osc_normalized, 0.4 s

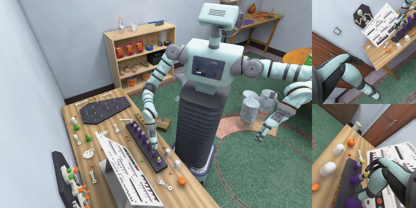R 523 -133 101, 1 -1 -100, 82 57 0, 27, tips 13 12 91, 13 67 91, 5 37 62. L 419 350 372, 0 0 -100, -91 42 0, 81, tips 13 10 103, 18 -89 104, 3 -90 105. Base. Camera 1057 179 957, -67 -37 -65, -47 88 -2

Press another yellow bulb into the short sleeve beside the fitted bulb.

[-0.021, -0.004, -0.139, 0.000, 0.000, 0.000, 0.32, 0.000, 0.000, 0.000, 0.000, 0.000, 0.000, 0.000, -0.001, 0.007, -0.007, 0.004, 0.001, 0.000, 0.000, 0.000, -1.00, 0.000, 0.000, 0.000, 0.000, 0.000, 0.000, 0.000, 0.000, 0.000, 0.000, 0.000, 0.000]
